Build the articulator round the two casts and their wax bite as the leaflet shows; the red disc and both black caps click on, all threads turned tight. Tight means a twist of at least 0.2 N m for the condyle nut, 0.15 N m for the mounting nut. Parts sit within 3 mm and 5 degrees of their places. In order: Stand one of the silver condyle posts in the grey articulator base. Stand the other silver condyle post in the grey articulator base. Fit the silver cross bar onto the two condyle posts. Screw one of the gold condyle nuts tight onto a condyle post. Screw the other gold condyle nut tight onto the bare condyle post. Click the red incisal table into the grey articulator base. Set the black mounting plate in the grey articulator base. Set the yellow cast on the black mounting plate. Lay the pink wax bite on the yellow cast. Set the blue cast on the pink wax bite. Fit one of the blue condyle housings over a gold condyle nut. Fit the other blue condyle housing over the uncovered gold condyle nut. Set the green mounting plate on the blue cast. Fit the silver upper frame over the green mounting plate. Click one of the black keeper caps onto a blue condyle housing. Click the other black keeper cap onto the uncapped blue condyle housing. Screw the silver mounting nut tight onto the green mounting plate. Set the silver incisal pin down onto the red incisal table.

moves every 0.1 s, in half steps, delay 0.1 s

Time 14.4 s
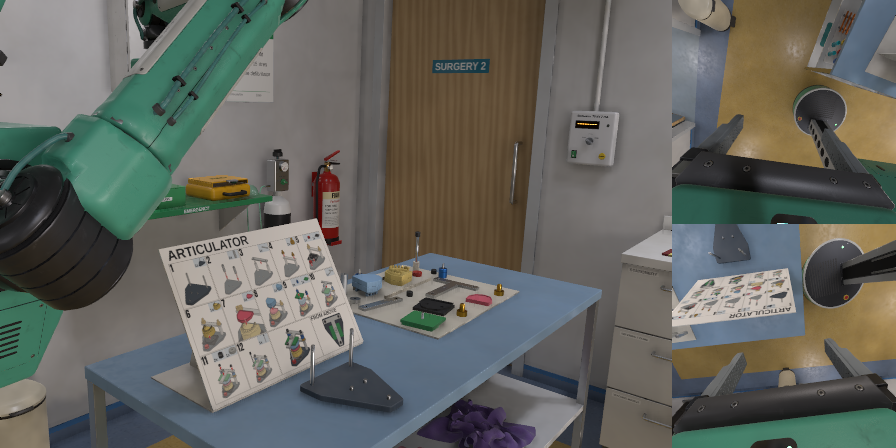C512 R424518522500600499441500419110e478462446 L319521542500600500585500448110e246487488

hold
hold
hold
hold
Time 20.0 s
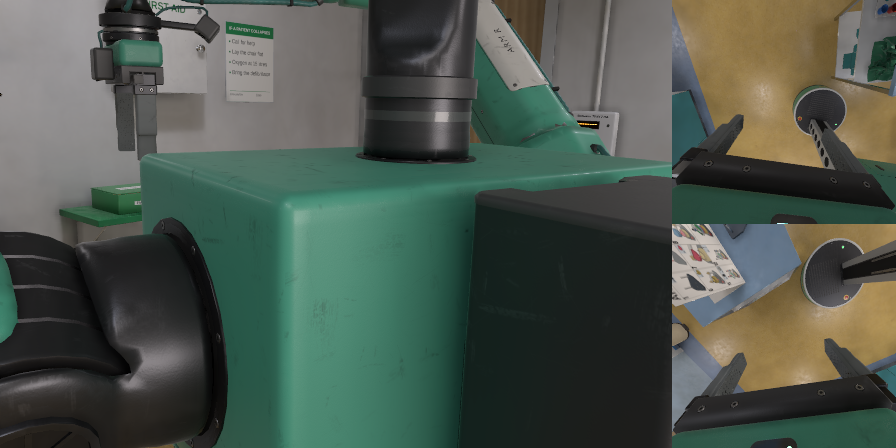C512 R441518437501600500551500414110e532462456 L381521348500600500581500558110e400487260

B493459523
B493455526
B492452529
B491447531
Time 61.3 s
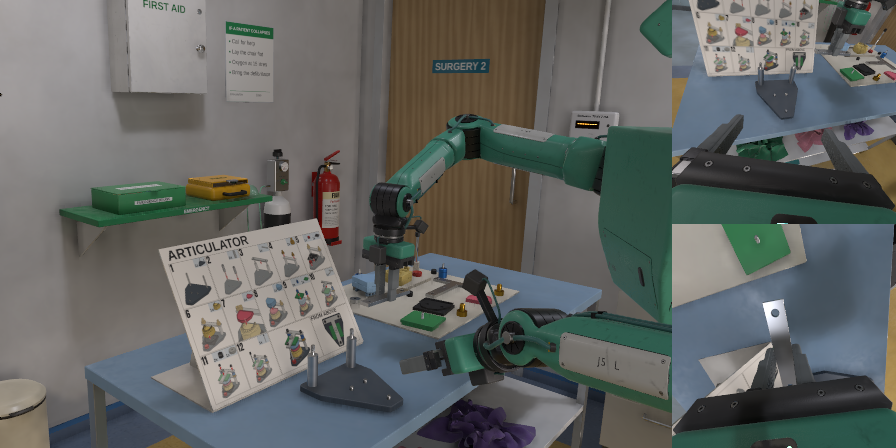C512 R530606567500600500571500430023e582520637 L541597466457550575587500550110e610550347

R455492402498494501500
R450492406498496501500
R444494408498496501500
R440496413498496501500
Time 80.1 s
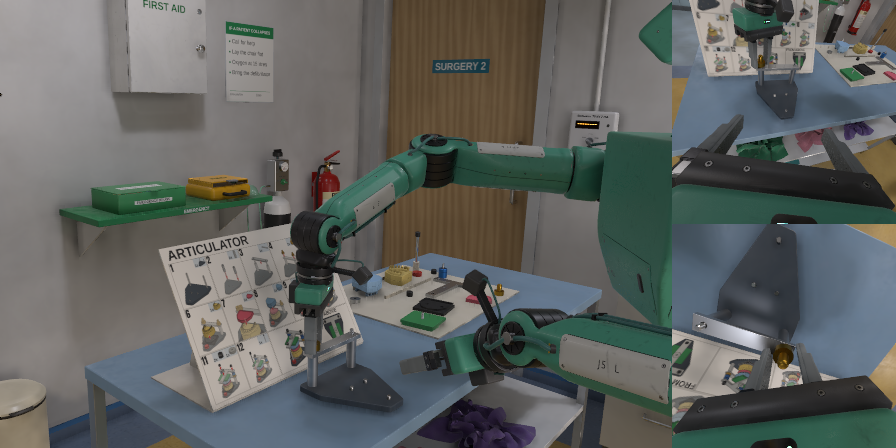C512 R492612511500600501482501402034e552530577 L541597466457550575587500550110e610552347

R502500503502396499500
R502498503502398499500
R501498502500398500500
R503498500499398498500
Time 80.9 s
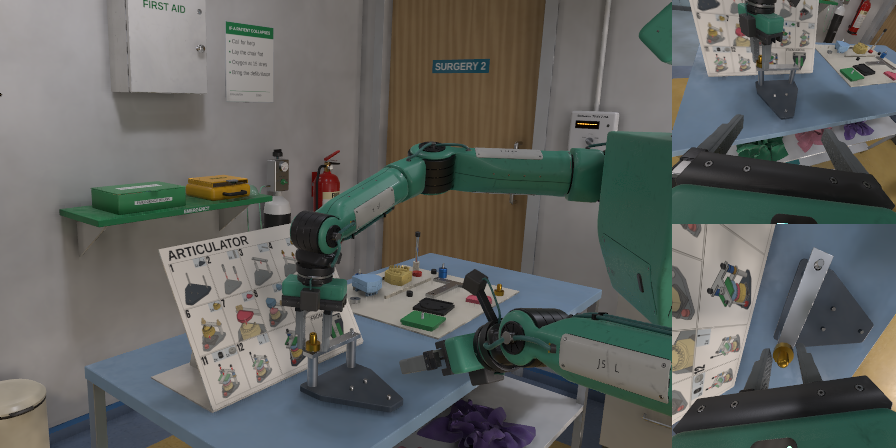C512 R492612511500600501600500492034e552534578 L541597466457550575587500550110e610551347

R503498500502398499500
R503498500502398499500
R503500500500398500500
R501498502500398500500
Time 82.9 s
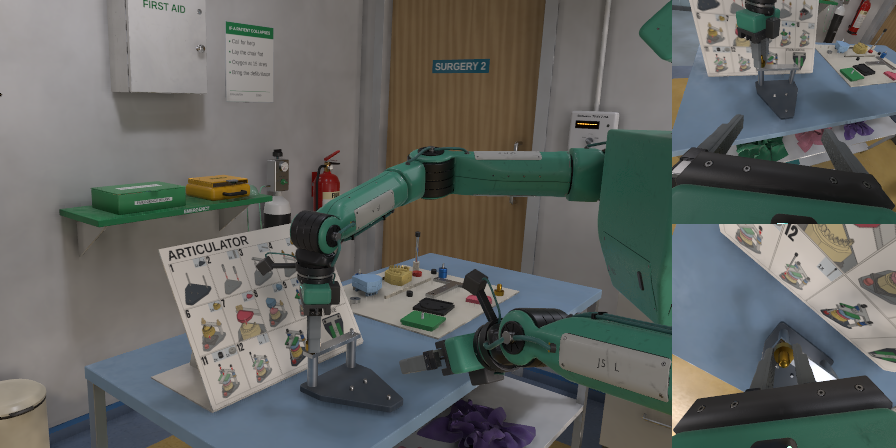C512 R492612511500600501495499600024e552537579 L541597466457550575587500550110e610551347

R503498500498602501500
R503498500500604503500
R503498500500602503500
R503498500500602503500
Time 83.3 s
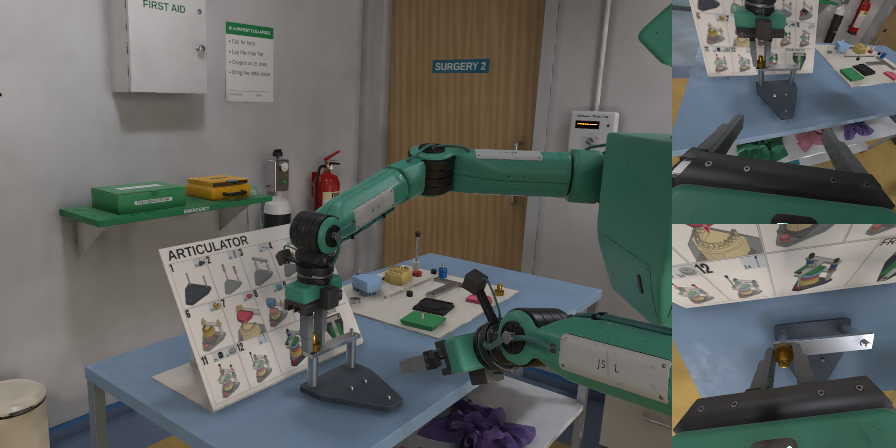C512 R492612511500600502559499581024e552535578 L541596466457550575587500550110e610552347

R503498500498602504500
R504498502498604504500
R504498502497602502500
R504498502498602501500
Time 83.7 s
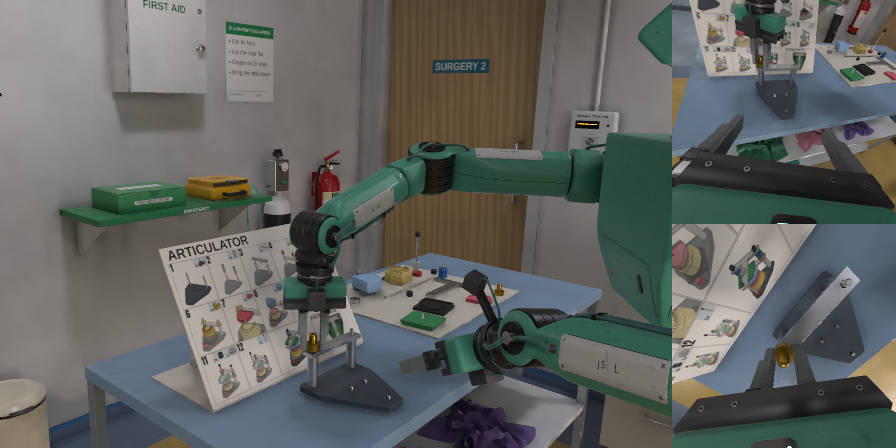C512 R492612511500600502600500506024e552534578 L540597466457550575587500550110e610552347

R504498502500602503500
R504498502500602503500
R504498502500602503500
R504498502500604503500
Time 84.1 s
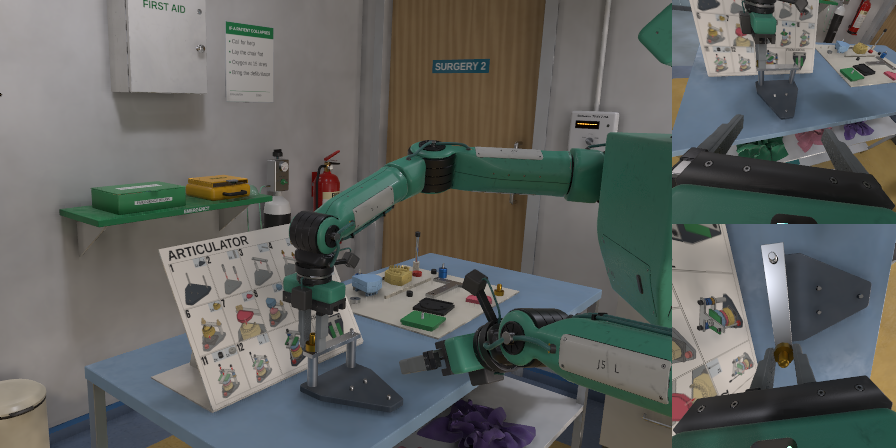C512 R492612511500600501575501434024e552533578 L541597466457550575587500550110e610552347

R504498502500604503500
R506498501500602503500e499488491
R506498501500602503500
R506498501500602503500
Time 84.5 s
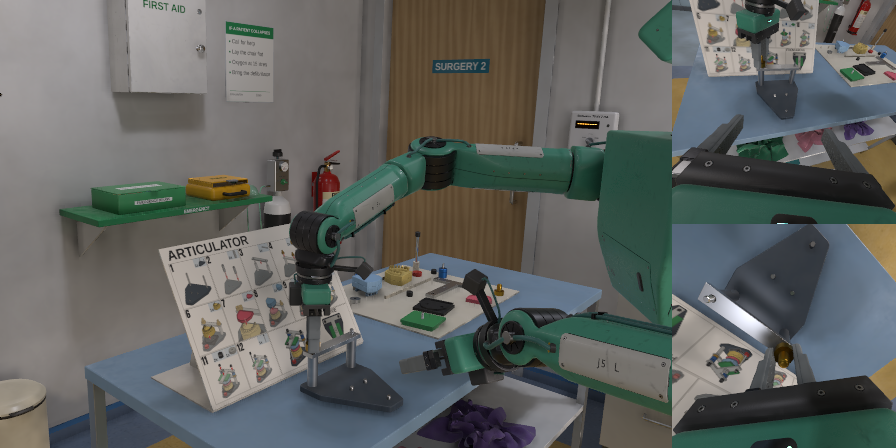C512 R492612511500600501506501400024e552532578 L540596466457550575587500550110e610551347

R506498501498602501500
R504498499498602501500
R504498499498602501500
R504498499498602501500
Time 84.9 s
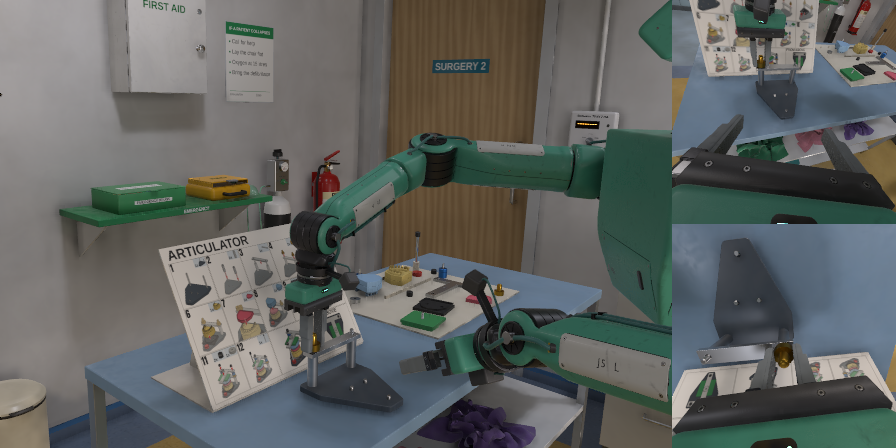C512 R492612511500600501433501425024e552530577 L541597466457550575587500550110e610551347

R504498499498602501500
R504498499497602502500
R504498499498604504500
R504498499500602503500e500486486
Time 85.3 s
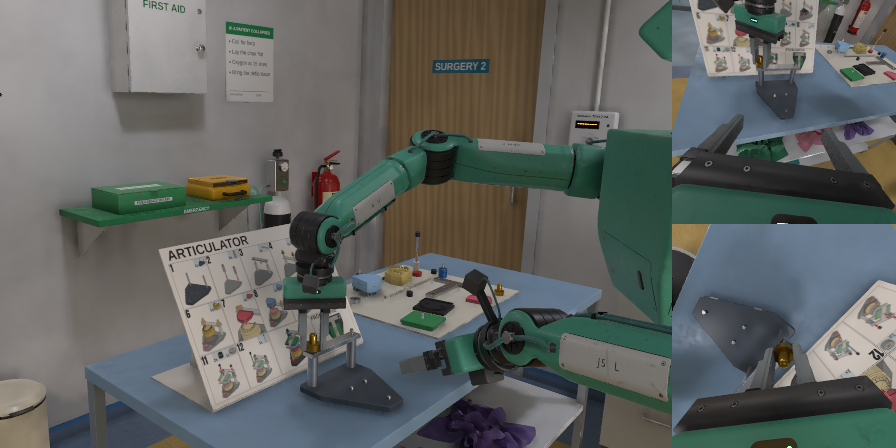C512 R492613511500600501401500484024e552528576 L541597466457550575587500550110e610551347

R503498500498578501500
R503498500498538501500
hold
hold
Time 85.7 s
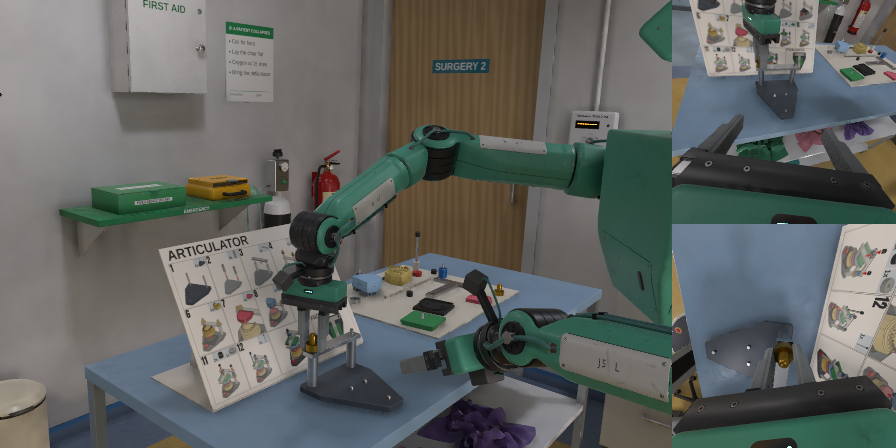C512 R492613511500600501408500540024e552526575 L541597466457550575587500550110e610551347

R503498500498498501510
hold
hold
hold
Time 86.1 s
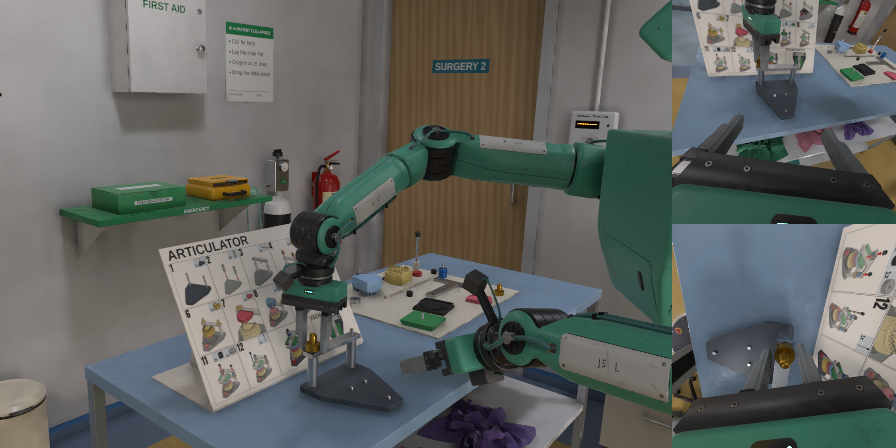C512 R492613511500600501408500539034e552526575 L541597466457550575587500550110e610551347

R502496503501494502500
R502496503500458500500
R503498500500418500500
R501500502502400499500
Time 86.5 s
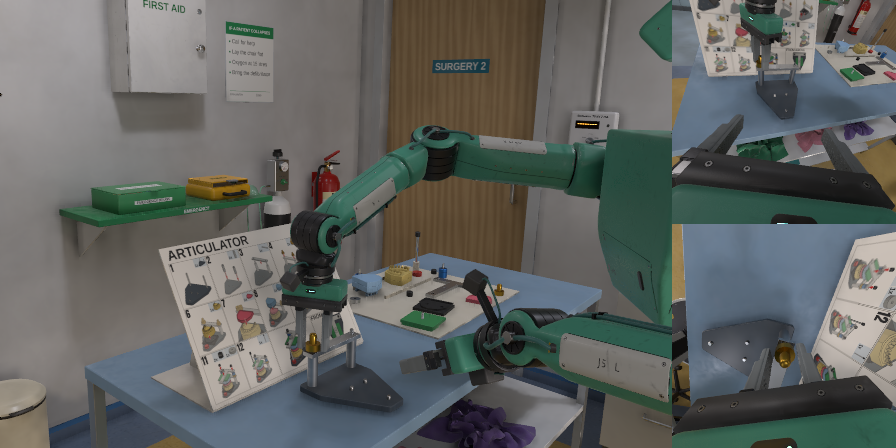C512 R492612511500600501402500517034e552526575 L541597466457550575587500550110e610551347

R502500503502398499500
R503498500500398500500
R504498502500396500500
R504498502502398499500
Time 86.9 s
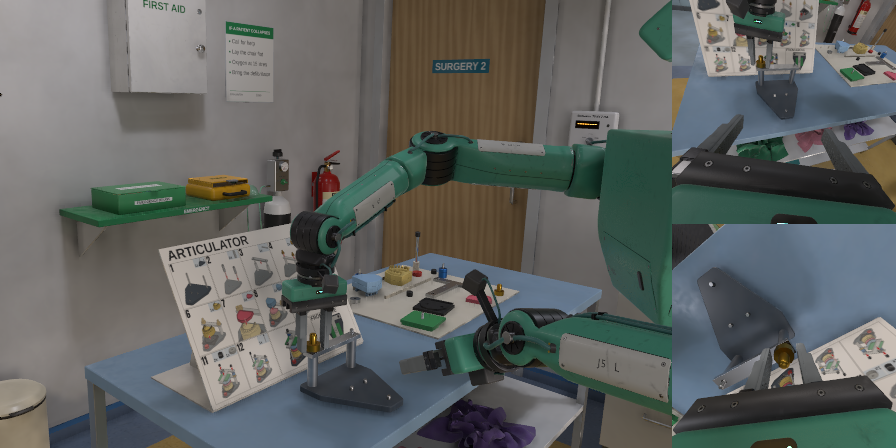C512 R492613511500600501418500442034e552529577 L541597466457550575587500550110e610551347

R503498500502398499500
R503498500500398500500
R502498503500398500500
R502498503502398499500
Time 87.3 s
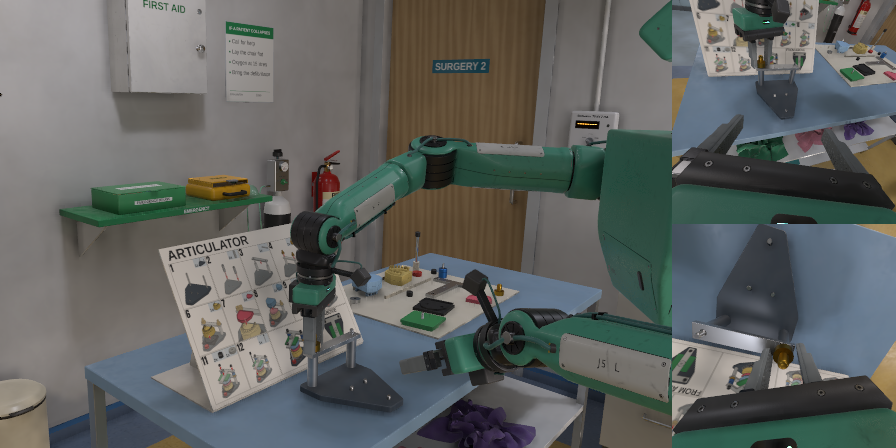C512 R493613511500600501483501401034e552531578 L541597466457550575587500550110e610551347

R501498502502398499500
R503498500500398500500
R504498502500398500500e499506498
R502498503502398499500
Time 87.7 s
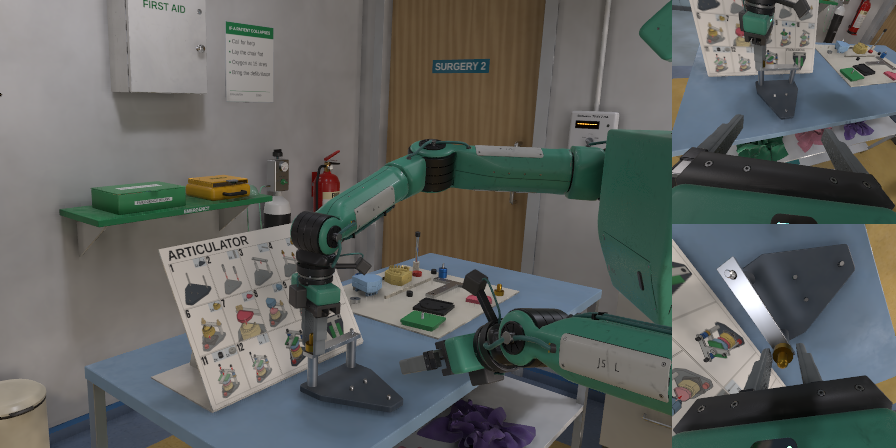C512 R493613511499600501557501418034e552533578 L541597466457550575587500550110e610551347

R501498502502398499500
R503498500500398497500
R502498503499398498500
R502498503500398500500
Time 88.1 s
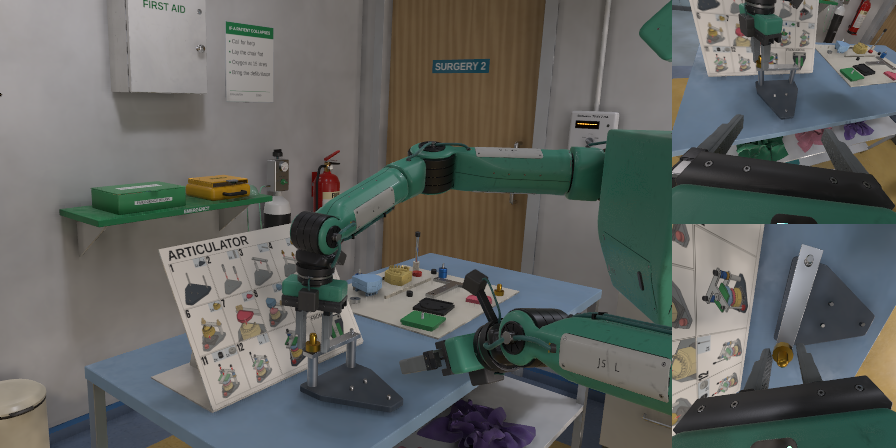C512 R493612511500600501596501473034e552534578 L541597466457550575587500550110e610551347

R502498503500398500500
R503498500502398499500
R503498500502398499500
R503498500502398499500e499500491
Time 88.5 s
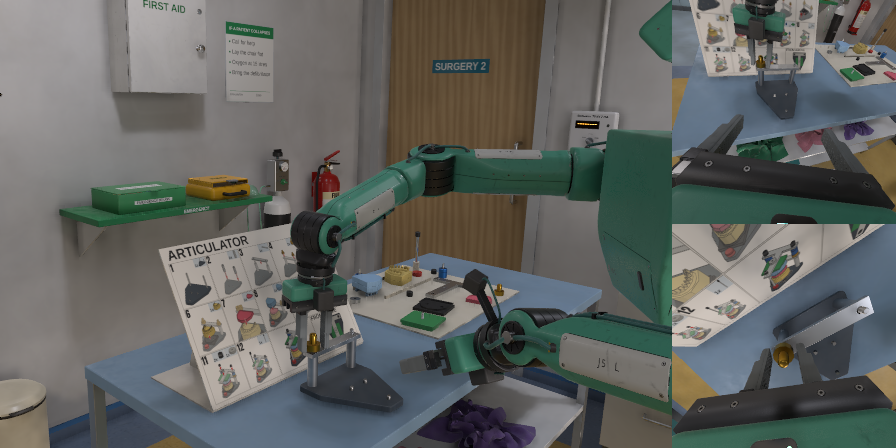C512 R492612511499600501582500557034e552536579 L541597466457550575587500550110e610551347

R502498503502398499500
R502498503500398500500
R504500502500396497500
R501498502502398499500
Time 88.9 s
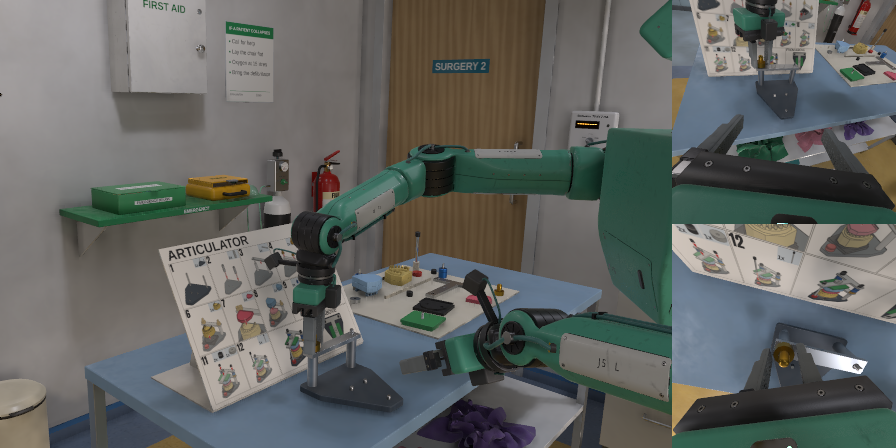C512 R493613511499600501518499598034e552536579 L541597466457550575587500550110e610551347

R503496500500404500500
R503496500500440500500
hold
hold
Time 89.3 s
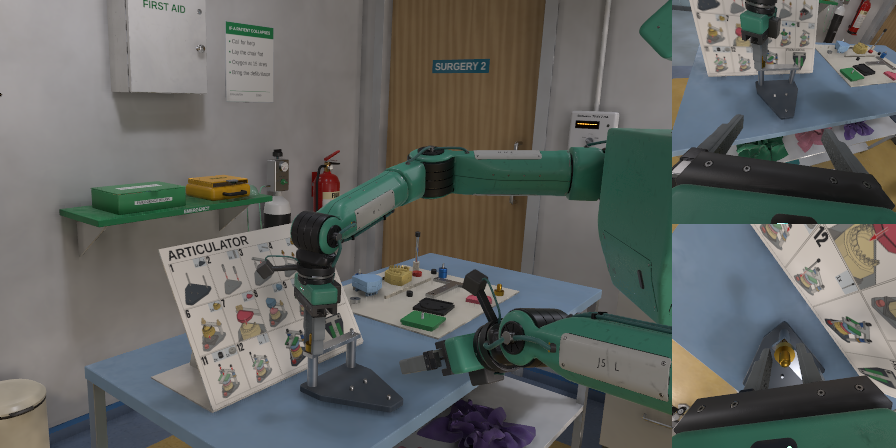C512 R492612511499600501464499593034e552537579 L541597466457550575587500550110e610551347

R502498503500500500465
hold
hold
hold
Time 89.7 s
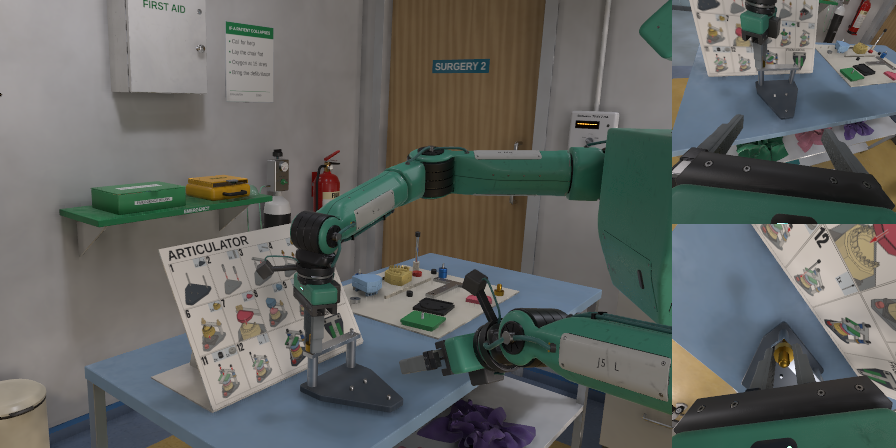C512 R492612511499600501462499593024e552537579 L541597466457550575587500550110e610551347

R503498500500508500500
R503498500500544500500
R503498500498582501500
R503498500498600501500
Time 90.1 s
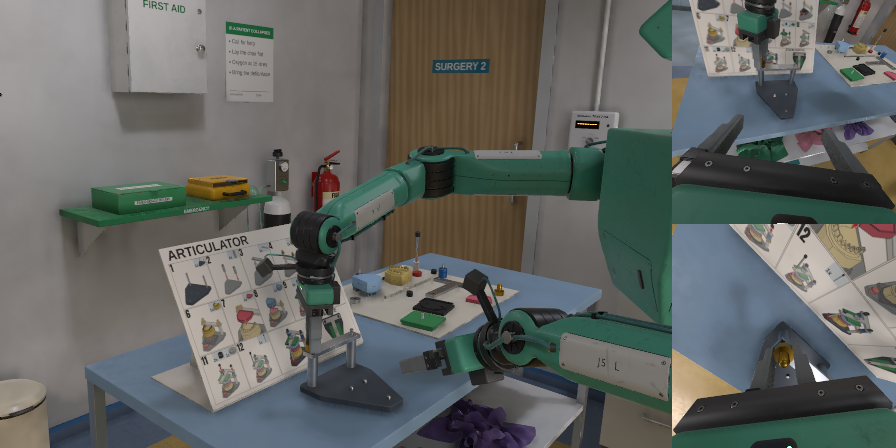C512 R492612511500600501485499599024e552537579 L541597466457550575587500550110e610551347

R503498500498602501500
R504498502498602501500
R504498502500602503500e499494496
R504498502500602503500
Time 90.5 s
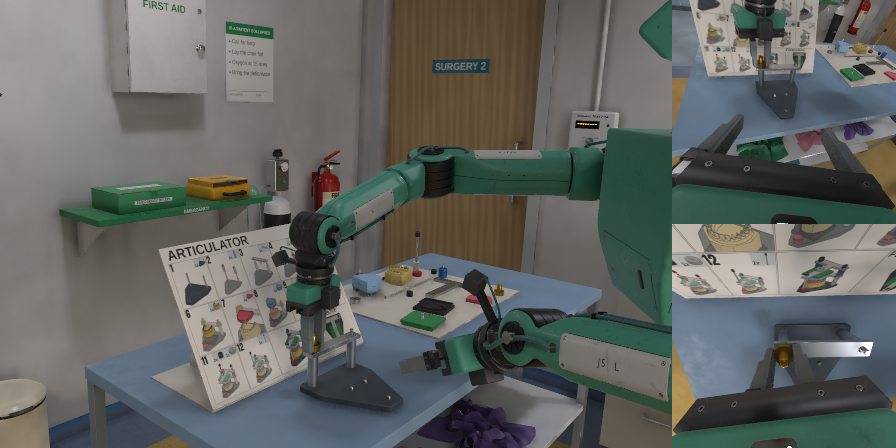C512 R492612511500600501559499581024e552536579 L541597466457550575587500550110e610551347

R503498500498602504500
R504498502498602504500
R504498502497602502500
R504498502498602501500
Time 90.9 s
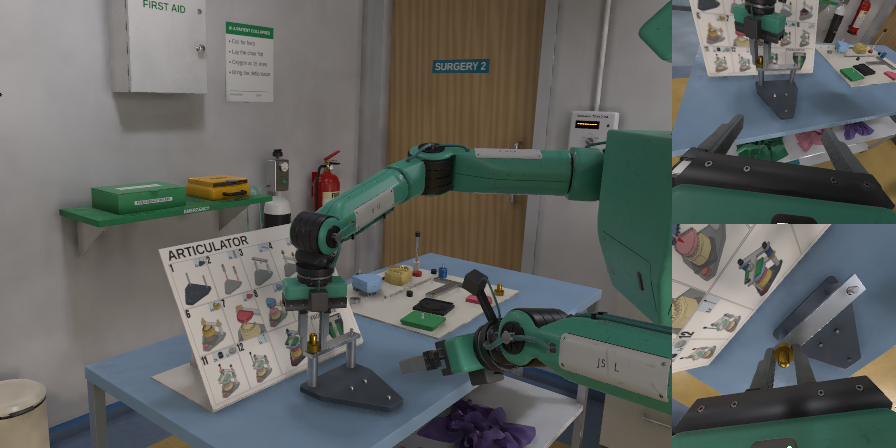C512 R492613511500600502597500525024e552535579 L541597466457550575587500550110e610551347

R504498502498604501500e498494494
R504498502500604503500
R504498502500602503500
R504498502500602503500
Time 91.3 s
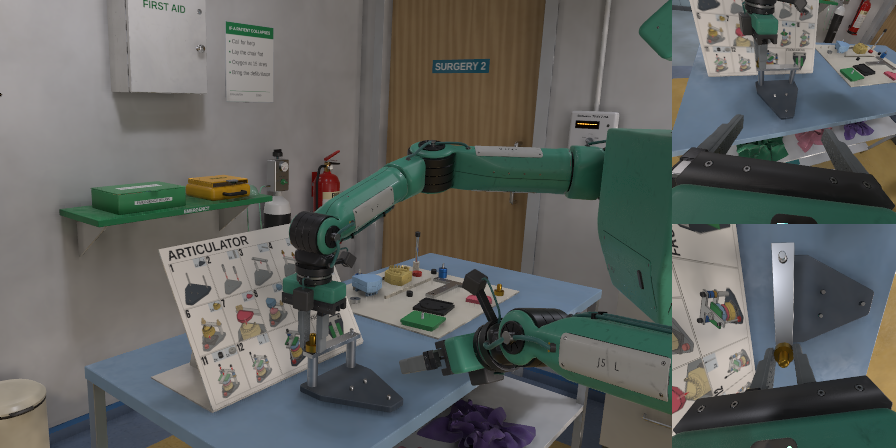C512 R492613511500600501581501441024e552533578 L541597466457550575587500550110e610551347

R504498502500602503500
R504498502500602503500
R504498502500602503500
R506498501500602503500e500492493
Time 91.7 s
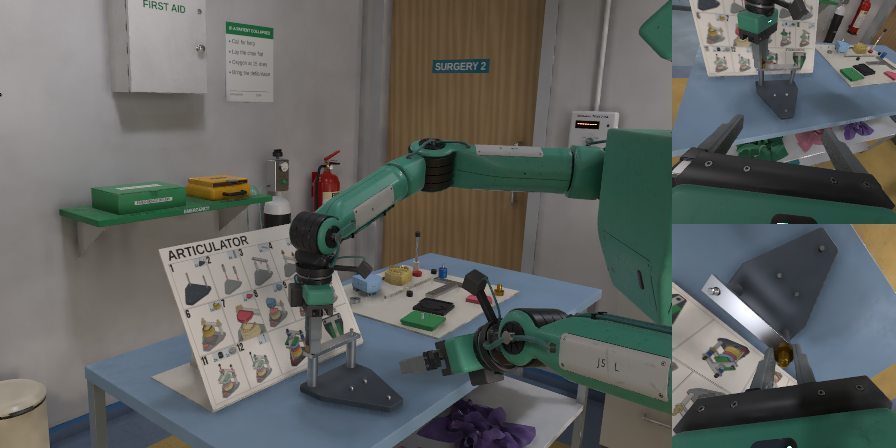C512 R492613511500600501516501401024e552533578 L541597466457550575587500550110e610551347

R506498501498602501500
R506498501498602501500
R506498501498604501500
R504498499498604501500
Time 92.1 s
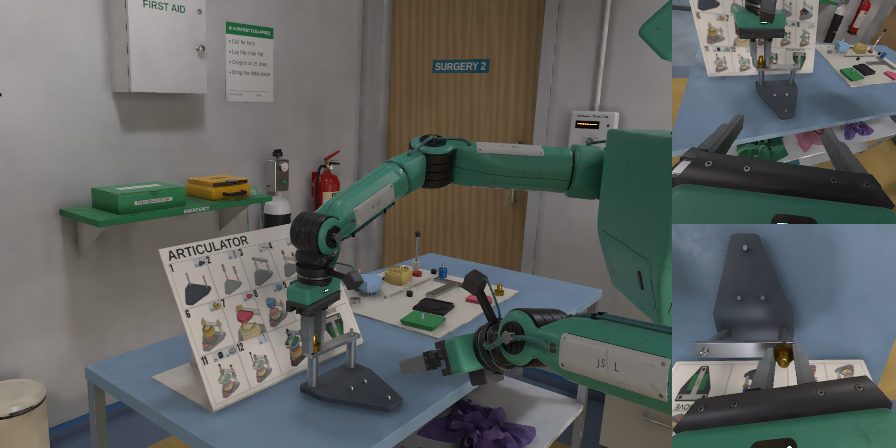C512 R492613511500600501441501419024e552531577 L541597466457550575587500550110e610551347

R504498499498602501500e500492490
R504498499498602501500
R504498499498602501500
R503498500498602504500
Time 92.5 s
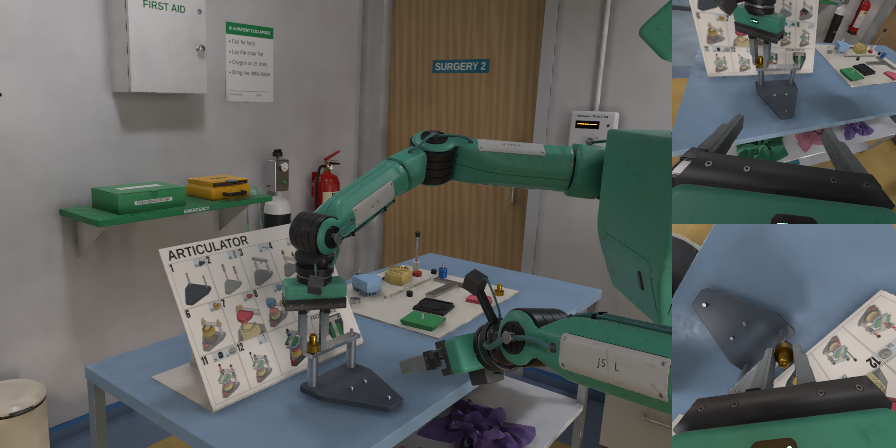C512 R492613511500600502401501485024e552528576 L541597466457550575587500550110e610551347

R503498500498596504500
R503496500498560501500
hold
hold
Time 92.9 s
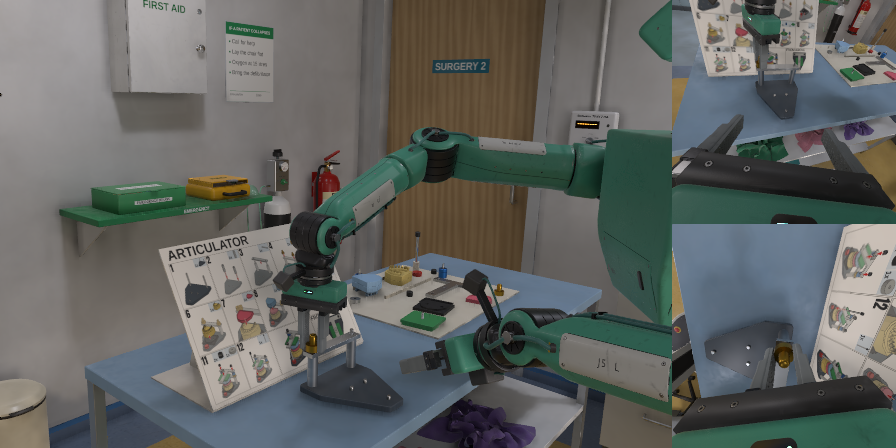C512 R492613511500600501408500539024e552527575 L541597466457550575587500550110e610551347

hold
R503496500498500501510
hold
hold
hold
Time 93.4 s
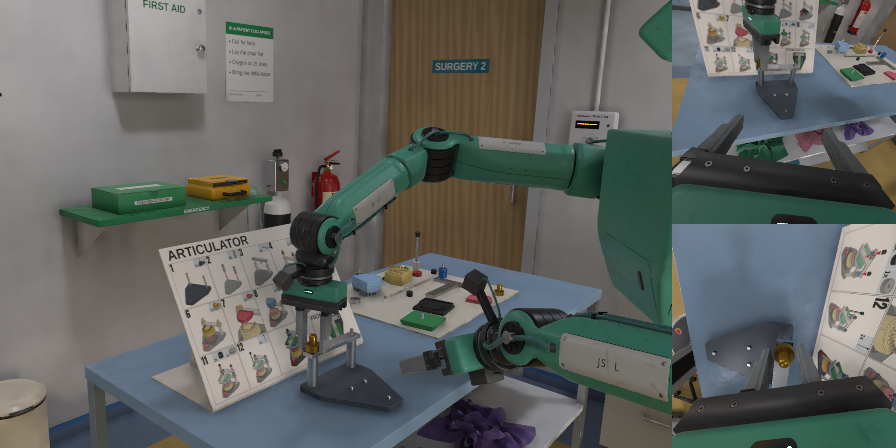C512 R492613511500600501408499539034e552527576 L541597466457550575587500550110e610551347

R502500503500476500500
R502500503502434499500
R502498503502408499500
R503498500500398500500
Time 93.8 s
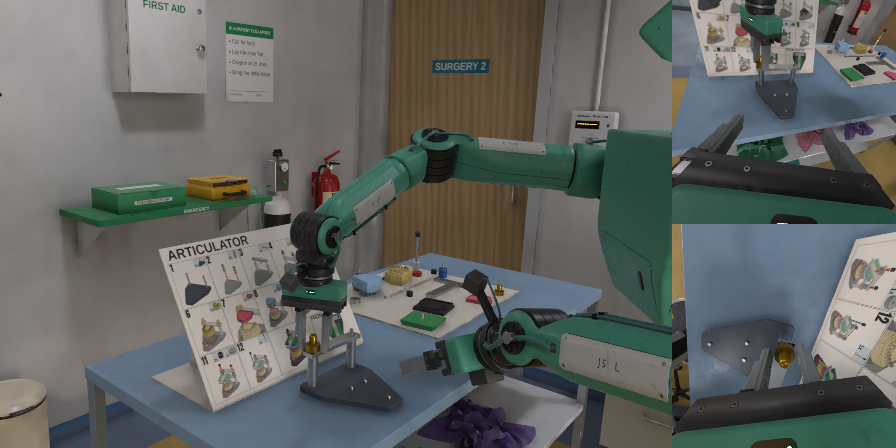C512 R492613511500600501401500517034e552527576 L541597466457550575587500550110e610551347

R504498502500398500500
R504498502500398500500
R501498502502396499500e501504494
R501498502502398499500
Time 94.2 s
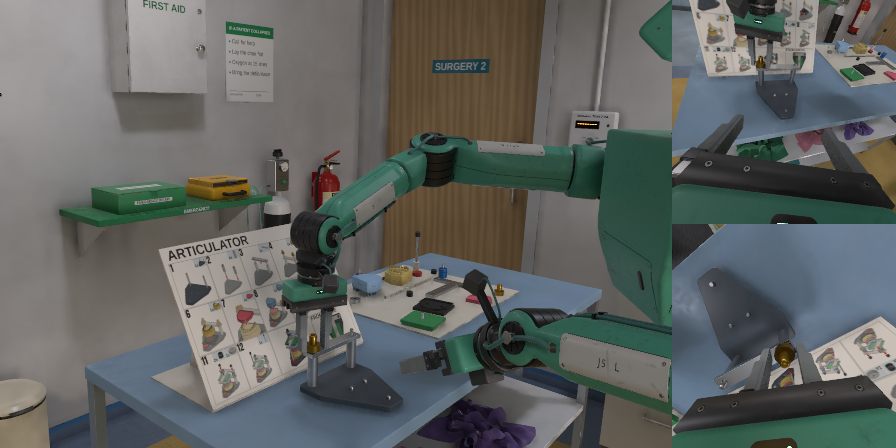C512 R493613511500600501418500443034e552530577 L541597466457550575587500550110e610551347

R503496500500398500500
R504498502500398500500
R502498503500398500500
R501498502502398499500
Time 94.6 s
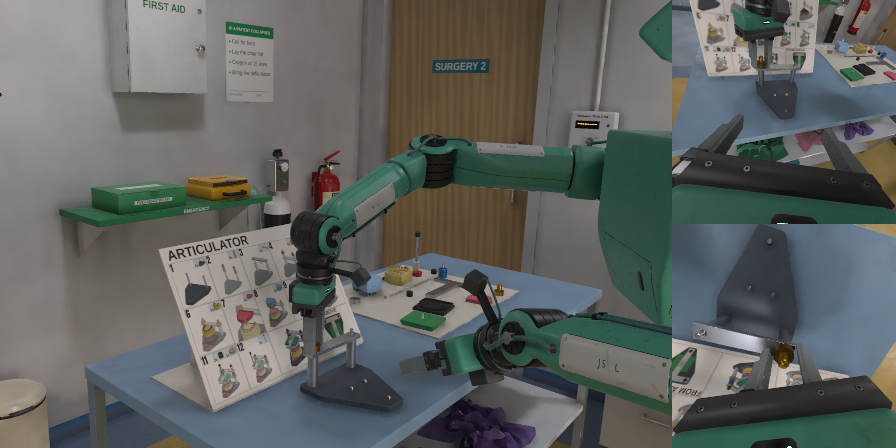C512 R493613511500600501483501402034e552531578 L541597466457550575587500550110e610551347

R501498502502398499500
R503498500500398500500
R504500502500398500500
R504500502502396499500
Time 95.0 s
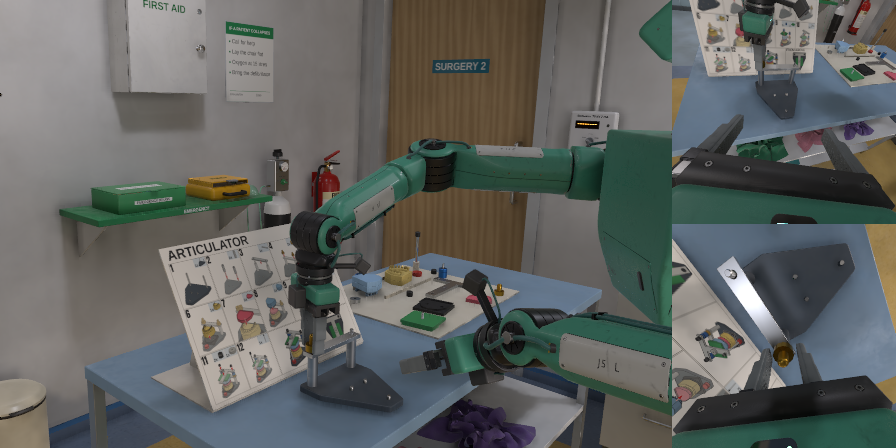C512 R492613511500600501557501418034e552533578 L541597466457550575587500550110e610551347

R502498503502398499500
R501496502500398500500
R501498502499398498500
R502498503502398499500
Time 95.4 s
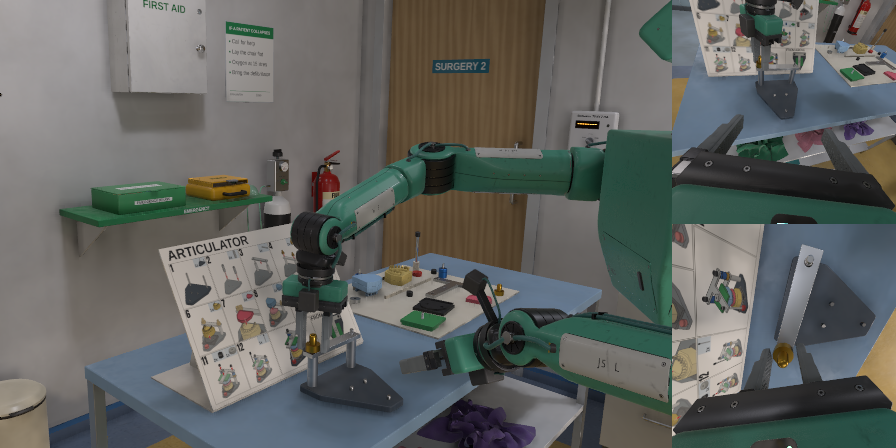C512 R492613511499600501598501483034e552535579 L541597466457550575587500550110e610551347

R504498502502396499500
R503498500502398499500e500500493
R501498502502398499500
R501498502500398500500
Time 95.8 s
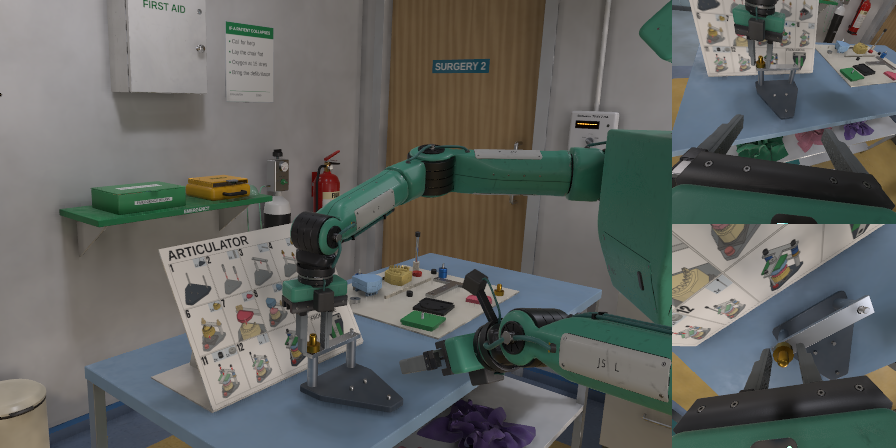C512 R492613511499600501582500557034e552535579 L541596466457550575587500550110e610551347

R504500502499398498500
R504498502500398497500
R502496503502398499500
R503496500502398499500
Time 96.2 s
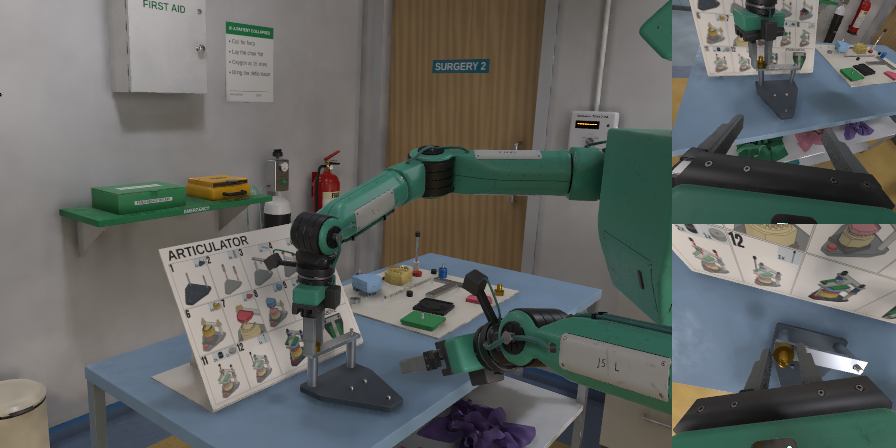C512 R492613511500600501527499596034e552537579 L541597466457550575587500550110e610551347

R503498500500420500500
R503498500500462500500
R502498503
hold
